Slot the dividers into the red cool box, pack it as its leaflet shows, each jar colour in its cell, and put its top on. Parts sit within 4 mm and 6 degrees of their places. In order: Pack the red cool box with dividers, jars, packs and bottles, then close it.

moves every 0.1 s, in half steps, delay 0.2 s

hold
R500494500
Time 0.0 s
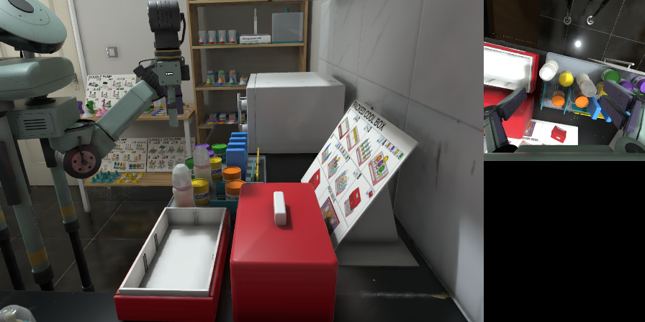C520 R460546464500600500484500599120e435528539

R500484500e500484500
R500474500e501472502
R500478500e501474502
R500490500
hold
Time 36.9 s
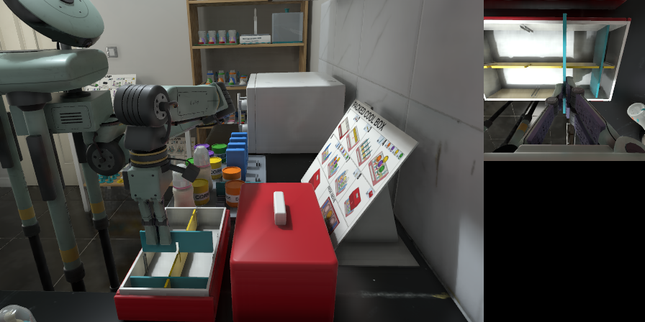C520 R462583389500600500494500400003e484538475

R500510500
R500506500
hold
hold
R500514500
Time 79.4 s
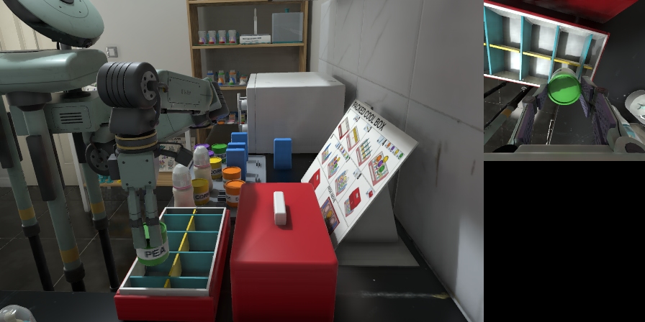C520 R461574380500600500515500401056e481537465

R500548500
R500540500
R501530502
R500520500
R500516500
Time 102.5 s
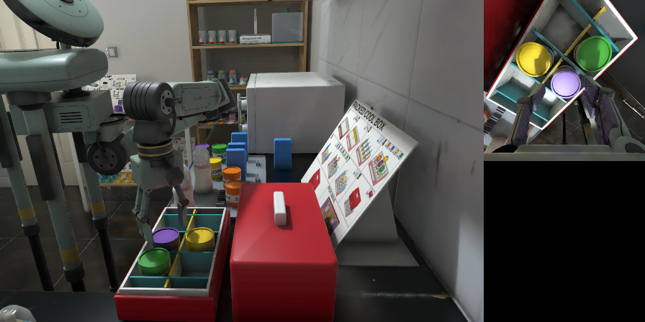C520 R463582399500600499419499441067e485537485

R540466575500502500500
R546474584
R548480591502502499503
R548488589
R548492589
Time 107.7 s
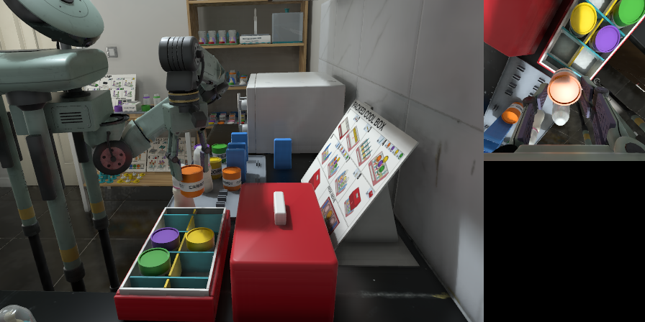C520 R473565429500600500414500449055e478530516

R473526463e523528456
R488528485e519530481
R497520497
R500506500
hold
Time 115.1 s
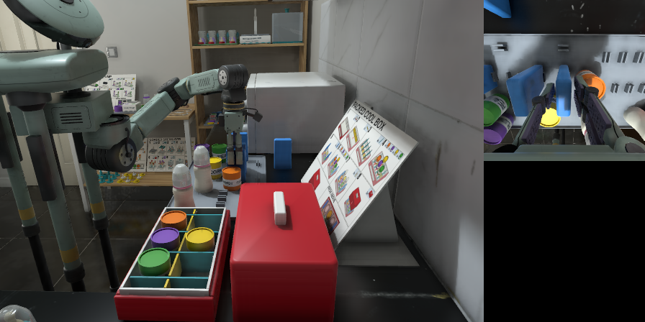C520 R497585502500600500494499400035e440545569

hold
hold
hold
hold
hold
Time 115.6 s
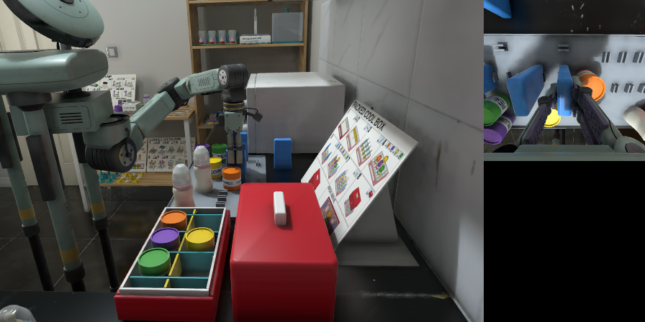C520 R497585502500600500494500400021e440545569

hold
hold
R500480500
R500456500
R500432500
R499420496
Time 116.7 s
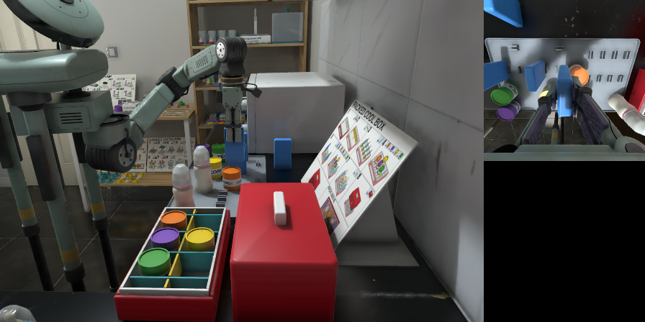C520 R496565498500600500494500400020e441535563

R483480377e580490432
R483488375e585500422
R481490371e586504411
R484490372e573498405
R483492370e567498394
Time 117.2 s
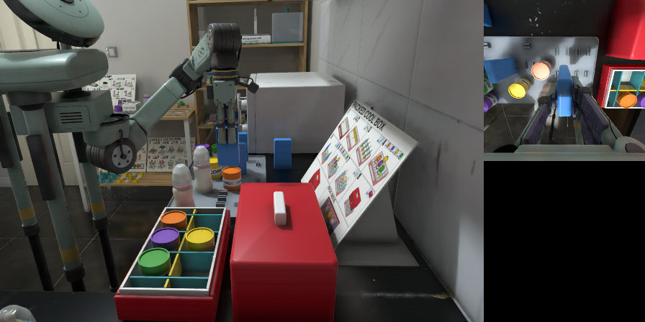C520 R492558467499600500494500400020e459528545

R482492373e558500391
R483492375e543494386
R484492374e539504379
R483492370e527502375
R484494372e509492378
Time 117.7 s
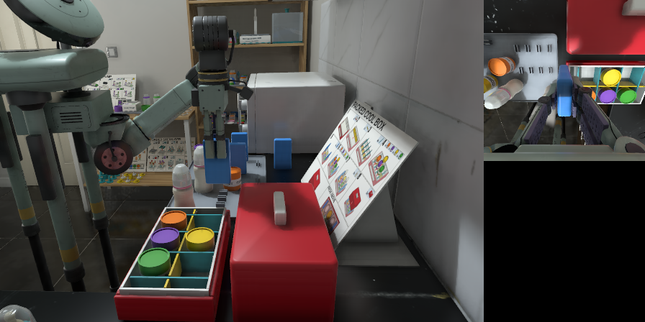C520 R487556432499600500494500400020e476527515

R483492370e496488377
R484492372e488492377
R484498372
R485506376
R487516382
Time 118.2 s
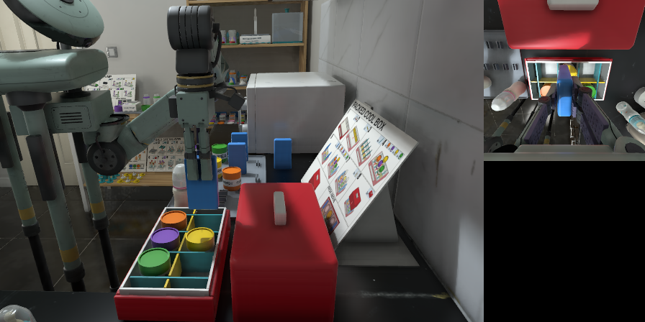C520 R482554397499600501494501400020e478526480

R490530402
R494542426
R498544458
R500540483
R504524499
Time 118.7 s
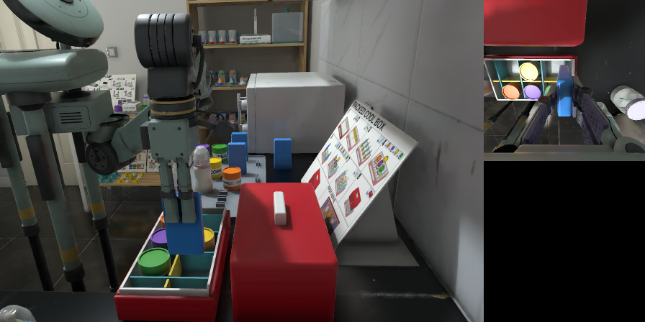C520 R478559368499600500494500400020e471530452

hold
R503500501
hold
hold
hold
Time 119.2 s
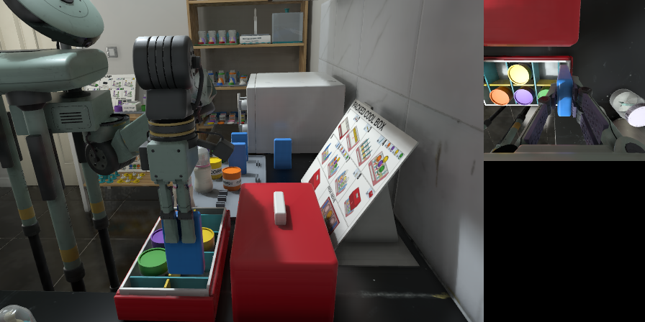C520 R478565366500600499494499400020e472532452

R500514500
R500528500500498500500
R503540501
R503544501
R500546500
R498544501
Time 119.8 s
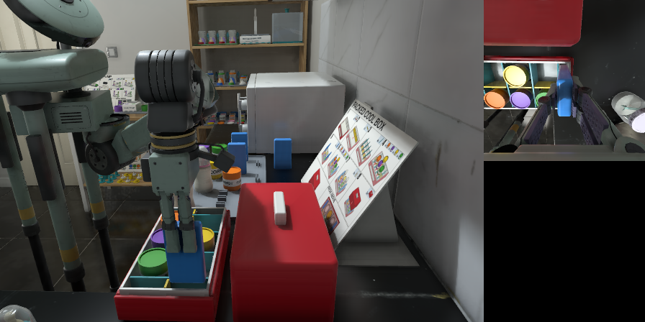C520 R479570366500600500494500400020e474534453

R500534500
R500522500
R500518500
R500514500
R500508500
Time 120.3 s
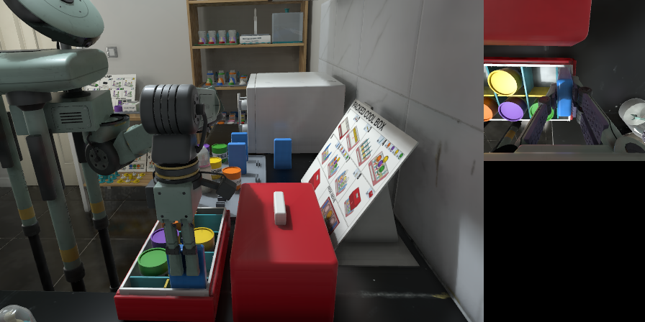C520 R479581366500600500494500400020e477538455

hold
hold
R500500500502500499510
hold
hold
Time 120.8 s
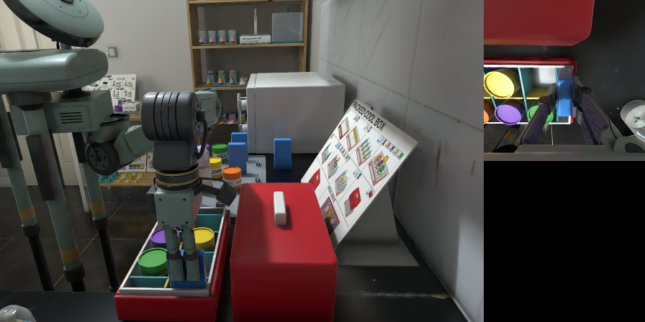C520 R479583366500600500495500400020e478539455

hold
R500488500
R500468500
R501446502
R500428506
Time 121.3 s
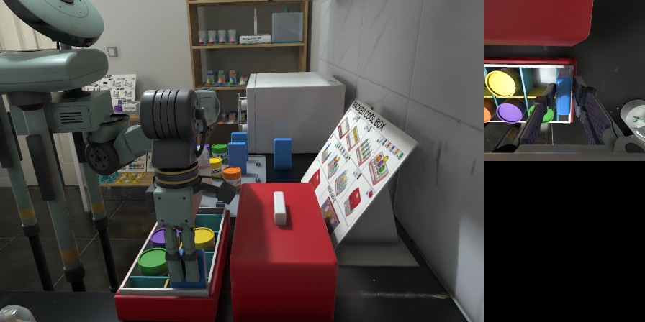C520 R479581366500600500495500400030e477538455

R502424525
R506434555
R513448582
R515466600
R514480609e527494605
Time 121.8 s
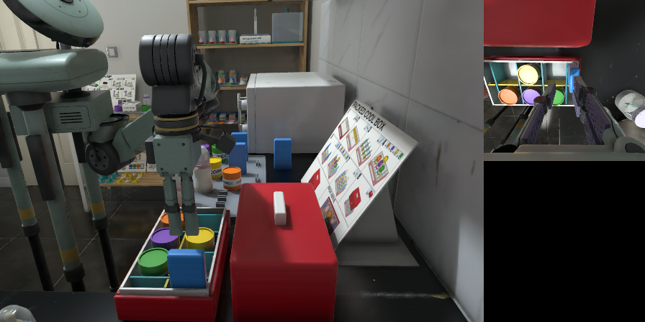C520 R480563374500600500495500400030e475531458

R513486612e534518600
R516492615501500502500e531524602
R517496617e517518606
R516498615503500501503e506512604
R515498613e499512602
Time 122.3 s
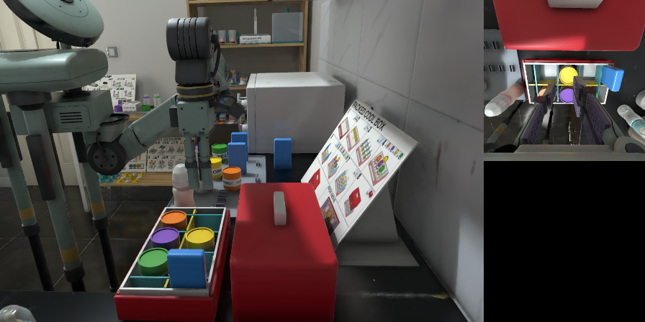C520 R484558404500600499494499400030e482530485

R514496616e495516603
R514498616
R515498611
R516498615e469512600
R516496615501502502500e454502600
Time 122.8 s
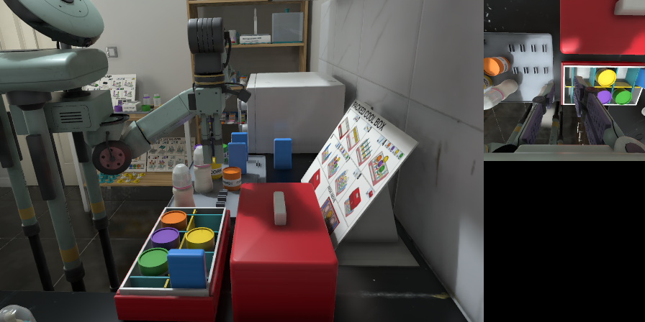C520 R487557434501600499494499400033e481534514

R514496616e450506595
R513498612e448506588
R515498613e432496587
R516496615e420486580
R514496614e423494571
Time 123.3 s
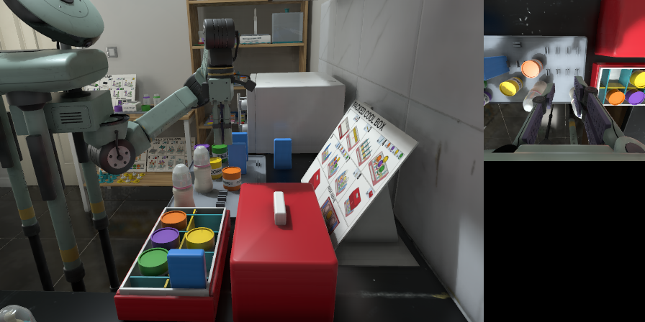C520 R491556465500600499494499400033e469537540

R514498614e425498564
R515502613e426502557
R514508609e428502548
R514516609e430506543
R513526599502500499500e438510536
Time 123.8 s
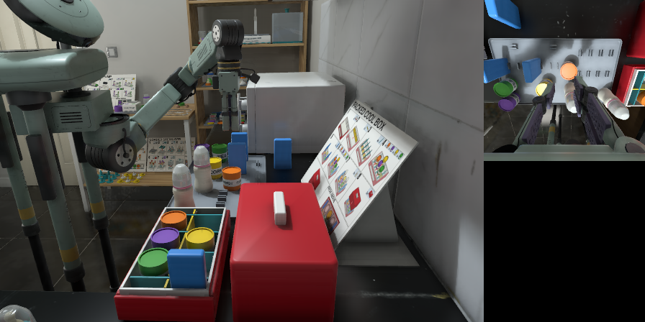C520 R495556496500600499493499400033e449536559

R511542581e445510530
R507550552e462514524
R505546526
R501532508
R500516500
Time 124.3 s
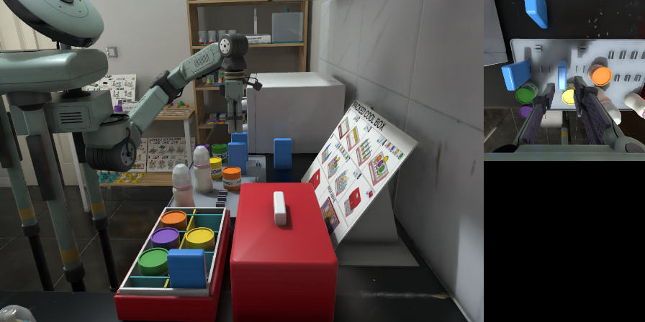C520 R498566517500600499493499400033e433539569

hold
hold
hold
R500514500
R500530500
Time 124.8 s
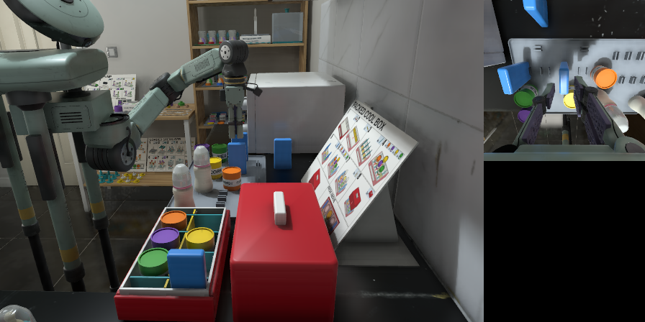C520 R498569517500600500494500400033e432541570

R500544500
R498550501500498500500
R500548500
R500542500
R500532500e493508504
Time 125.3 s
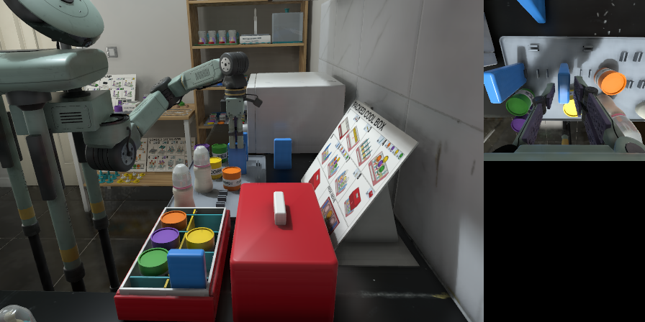C520 R498579517500600500494500400033e432545572

R500522500e490496501
Re494494500
R499502498
hold
R500500500500500500477
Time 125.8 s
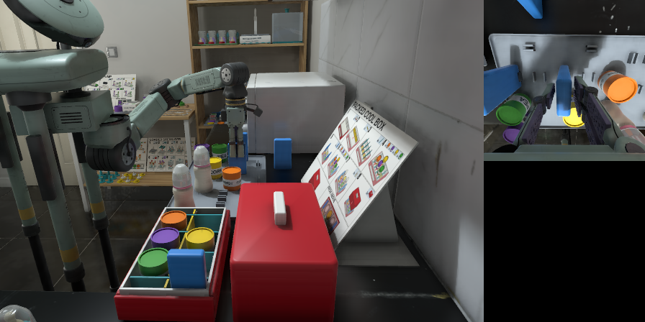C520 R498585517500600500494500400033e430547573

hold
hold
hold
hold
hold
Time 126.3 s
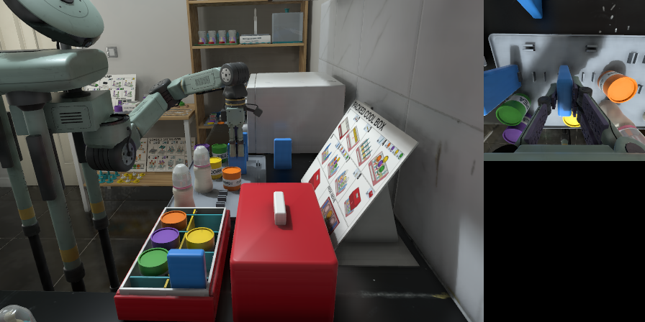C520 R498585517500600500494500400021e430547573

hold
hold
hold
hold
R500480500
R500456500
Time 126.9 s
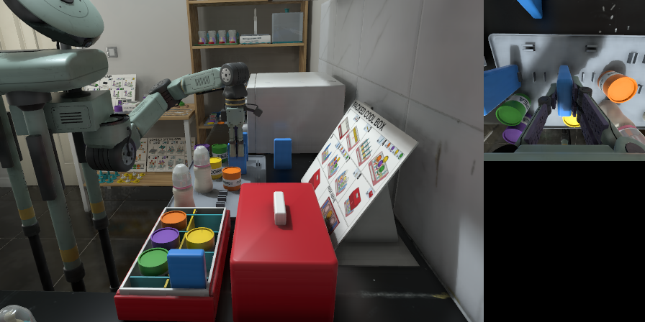C520 R498585517500600500494500400020e430547573

R499430498
R498414494
R495410480
R490414465
R486426446
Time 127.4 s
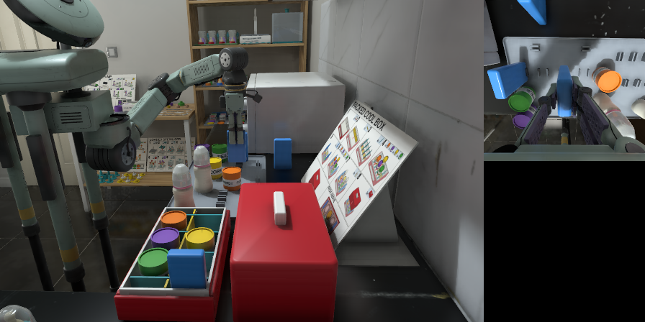C520 R498572517500600500494500400020e431540570

R483438426
R478454412
R475466403e540472461
R473478397e554484460
R475486395e562492458
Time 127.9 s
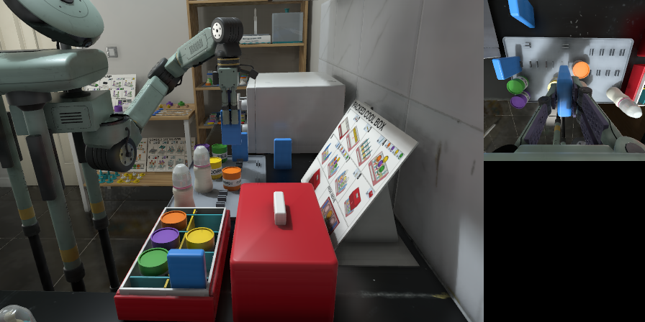C520 R494553500500600500494500400020e436527560

R474490393e565496450
R472492393e572502444
R473494395e573504437
R475494395e566496429
R474494393e554486422
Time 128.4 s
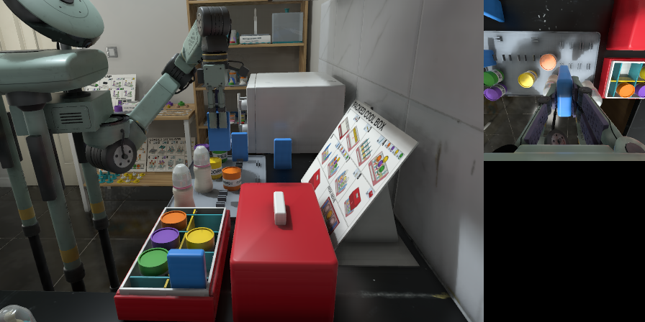C520 R486549472500600501494501400020e452524547

R472492393e550490417
R472492393e553498408
R474494393e551504402
R475494395e543504398
R473494395e536504395
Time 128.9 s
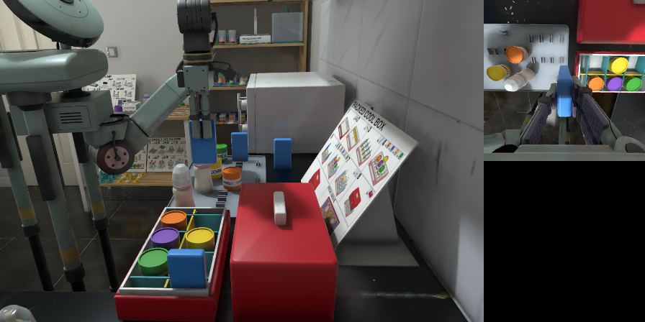C520 R479547443500600501494500400020e468522524

R475494395e525504394
R474494393e517504390
R474492393e507506390
R475494395e499506391
R474496393e490506389
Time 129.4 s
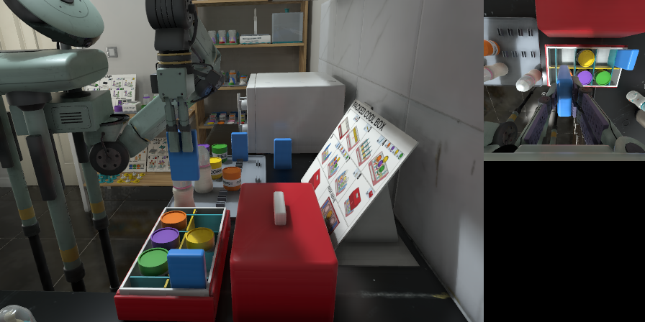C520 R471545414500600501494501400020e477523495

R474498393e480504393
R475502395e471504398
R475508396
R478520406
R484528421
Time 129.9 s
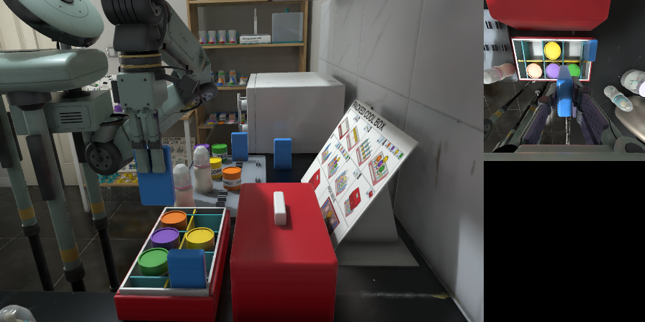C520 R464544385499600501494501400020e473524464

R491534450
R499534477
R502522495
hold
hold
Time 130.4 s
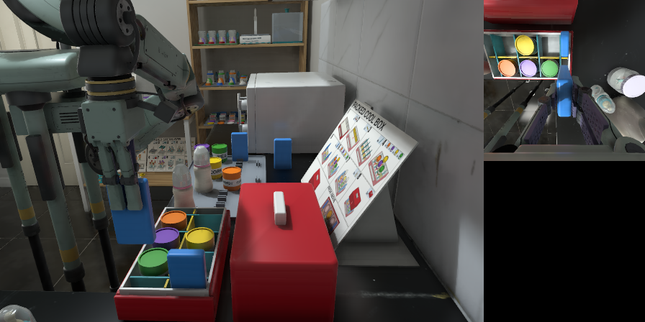C520 R459552367500600500494500400020e467527449

hold
R502518499
R502538499500502500500
R500552500
R500556500
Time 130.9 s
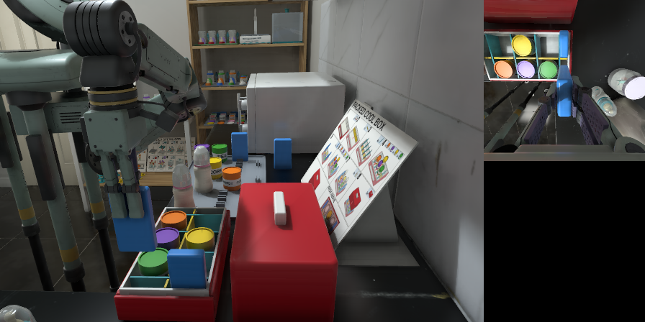C520 R460555367500600500494500400020e468528450

R500558500
R500556500
R500556500
R500554500
R501548502
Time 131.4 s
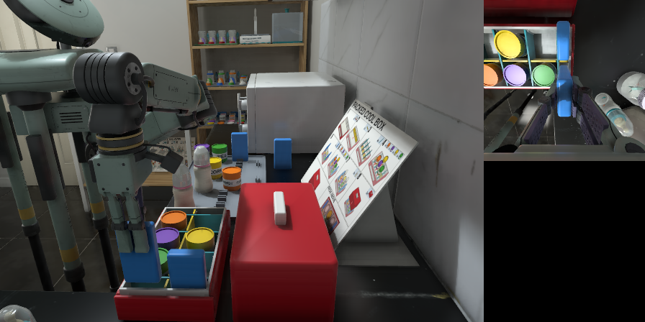C520 R460571367500600500493500400020e474534453

R501540502
R500528500
R500520500
hold
R500502500
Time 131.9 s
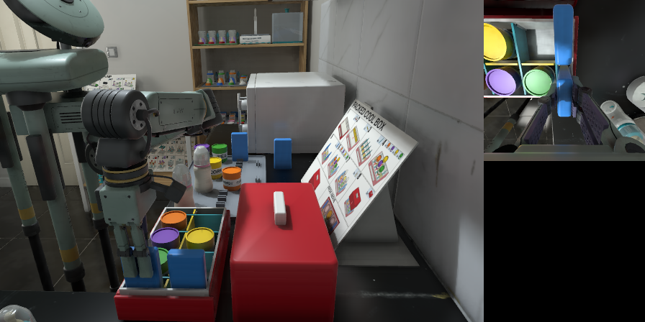C520 R460582367500600500493500400020e477539454

hold
hold
R500500500500500500510
hold
hold
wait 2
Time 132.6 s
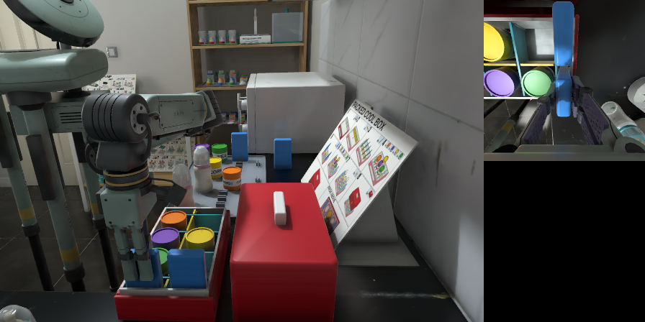C520 R460583367500600500494500400026e478539454

hold
R500490500
R500470500
R500448500e489484498
R501430504e485478494
R508426518
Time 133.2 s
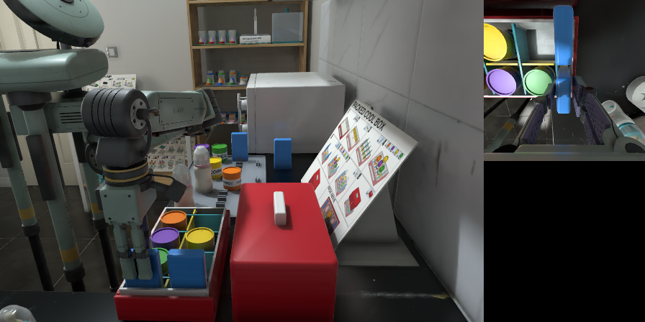C520 R460580367500600500494500400030e477538454

R519436542
R534450569
R546464590
R551476605
R553484613
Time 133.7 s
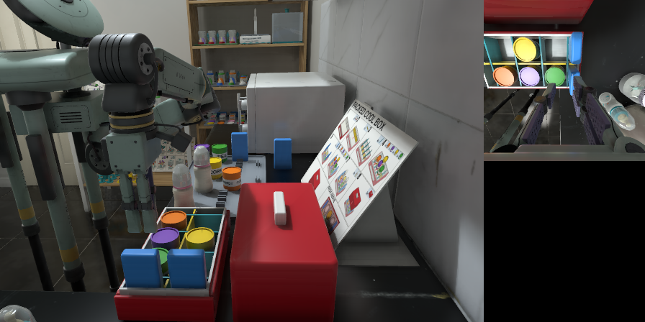C520 R464563376500600499493499400030e476531460

R557492618
R557496618e520518607
R557498616e514524603
R557498618e506524604
R557498618503500501503e499524602
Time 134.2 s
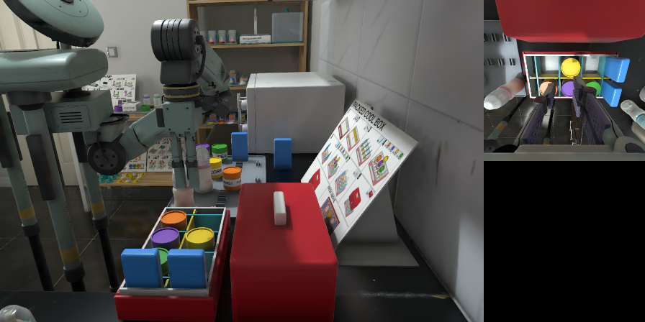C520 R478558405500600499493499400030e483532489

R557498618e486512602
R557500618e472498605
R557498616e467500596
R557498618e465506588
R557498616e453494584
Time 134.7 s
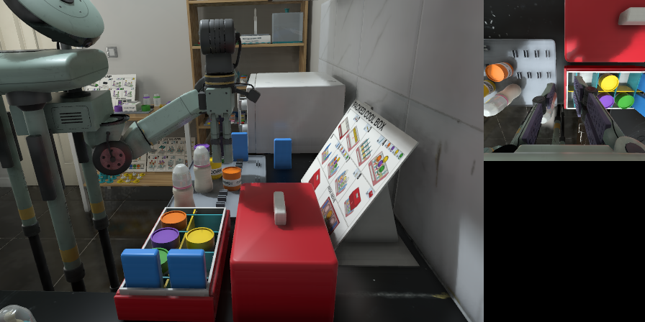C520 R493558437500600499493499400033e481536518

R556498614e454494575
R553496613
R556498614e468512553
R559498617e462504549
R557498616e461496541
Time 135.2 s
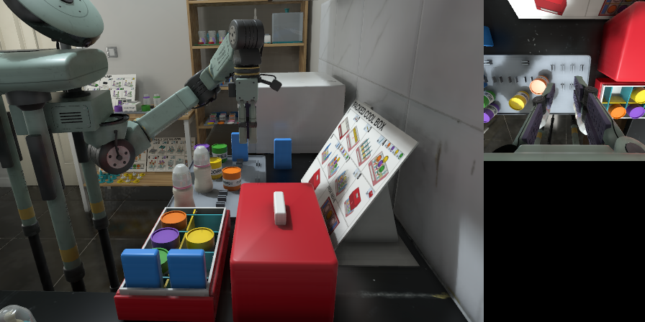C520 R508557468500600499493499400033e470537539

R556496614e465492533
R556500614e471494527
R557504616e479498520
R553510611e488506515
R551518605e496514512
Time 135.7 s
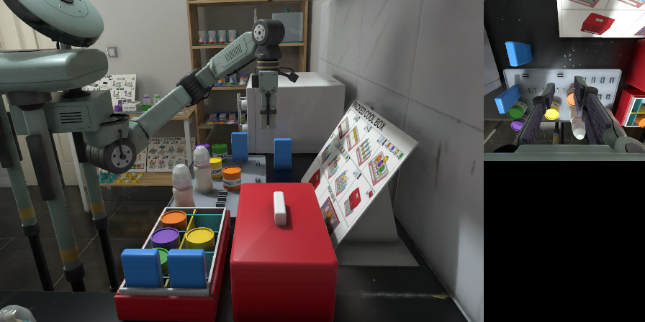C520 R524556500499600499493499400033e461537550

R544530586e499518511
R537546570e498520513
R524550545e490508514
R511546520e487502513
R503532503
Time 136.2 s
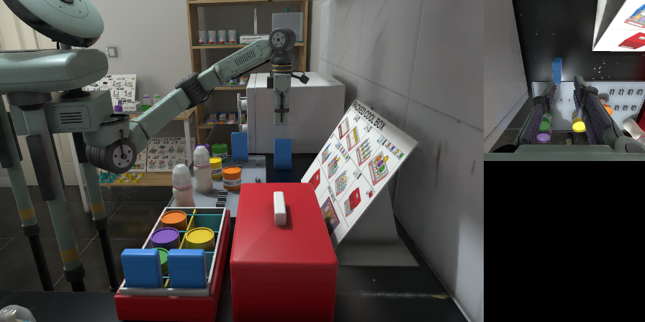C520 R536563526499600499494499400033e459540554

hold
hold
R500500500
R500500500
R500508500
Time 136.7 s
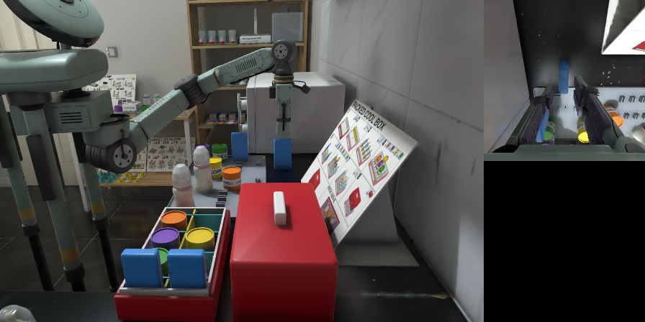C520 R537570528500600500493500400033e458541556

R500522500
R501538502
R500548500
R500550500
R500546500
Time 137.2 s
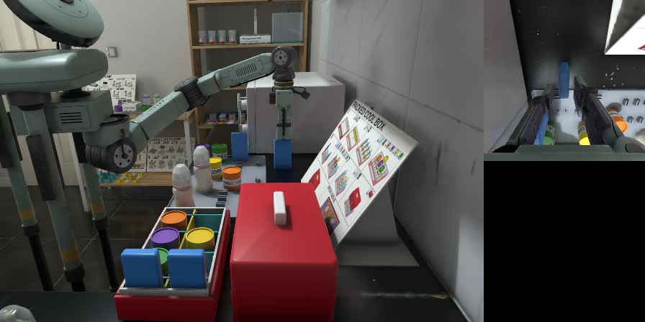C520 R537576529500600500494500400033e457543557

R500538500
R500526500
R500516500
hold
hold
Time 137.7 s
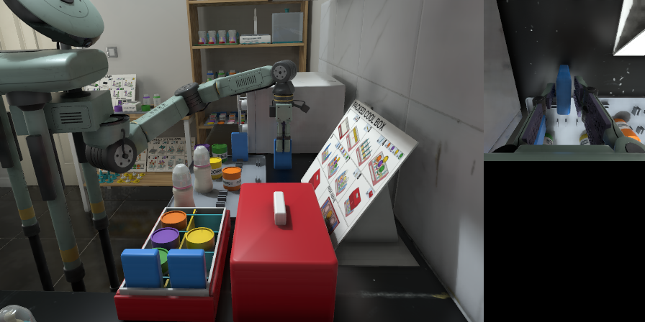C520 R537586528500600500493500400033e456549560

R500500500500500500477
hold
hold
hold
hold
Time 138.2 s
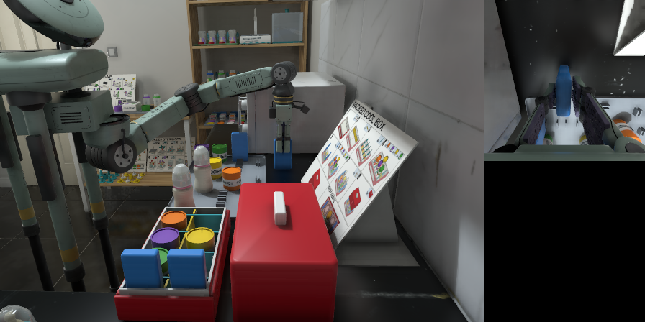C520 R537586528500600500493500400024e456549560

hold
hold
hold
hold
hold
